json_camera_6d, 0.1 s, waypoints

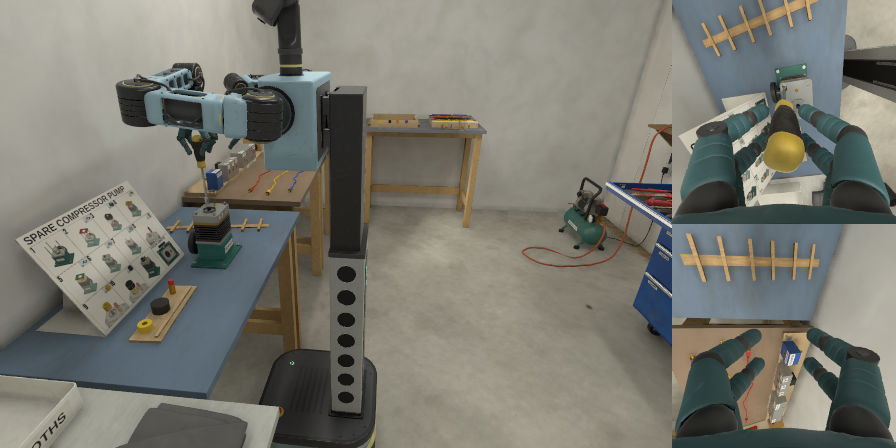R -427 -314 1508, -34 79 51, -94 -27 -21, 46, tips 18 -31 131, 19 31 131, -19 31 131, -19 -31 131. L -431 -234 1249, 1 91 42, 96 11 -26, 29, tips 19 22 131, 19 -23 131, -19 -22 131, -19 23 131. Base. Camera 667, 0 -91 -42
{"right": {"position": [-0.427, -0.314, 1.508], "rotation": [0.028, 0.554, -0.832, -0.939, -0.271, -0.212], "gripper": 0.046, "thumb": [0.018, -0.031, 0.131], "index": [0.019, 0.031, 0.131], "middle": [-0.019, 0.031, 0.131], "ring": [-0.019, -0.031, 0.131]}, "left": {"position": [-0.431, -0.234, 1.249], "rotation": [0.280, -0.401, 0.872, 0.960, 0.111, -0.257], "gripper": 0.029, "thumb": [0.019, 0.022, 0.131], "index": [0.019, -0.023, 0.131], "middle": [-0.019, -0.022, 0.131], "ring": [-0.019, 0.023, 0.131]}, "base": [0.000, 0.000, 0.000]}

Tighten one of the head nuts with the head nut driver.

{"right": {"position": [-0.427, -0.314, 1.508], "rotation": [0.028, 0.548, -0.836, -0.940, -0.270, -0.209], "gripper": 0.046, "thumb": [0.018, -0.031, 0.131], "index": [0.019, 0.031, 0.131], "middle": [-0.019, 0.031, 0.131], "ring": [-0.019, -0.031, 0.131]}, "left": {"position": [-0.431, -0.234, 1.249], "rotation": [-0.659, -0.308, 0.687, 0.752, -0.280, 0.596], "gripper": 0.030, "thumb": [0.019, 0.023, 0.131], "index": [0.019, -0.023, 0.131], "middle": [-0.019, -0.022, 0.131], "ring": [-0.019, 0.024, 0.131]}, "base": [0.000, 0.000, 0.000]}
